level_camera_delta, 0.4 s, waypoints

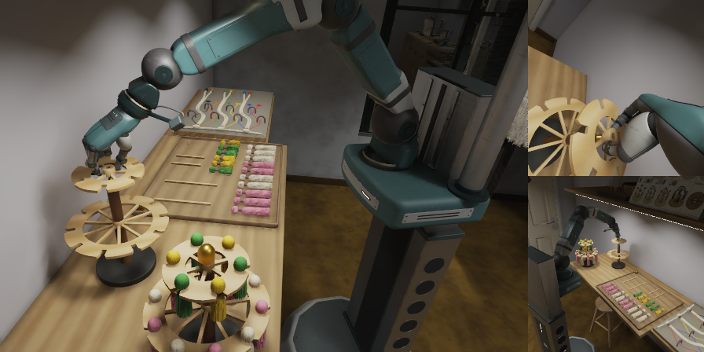R -301 377 630, -22 94 25, -75 0 -66, 11, tips 15 29 124, 16 64 125, 6 45 63. Base. Camera 658, 3 51 86, 100 -6 0

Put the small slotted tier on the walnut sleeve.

R500509501498503498489t500515496i502485495m500500499 B500500500
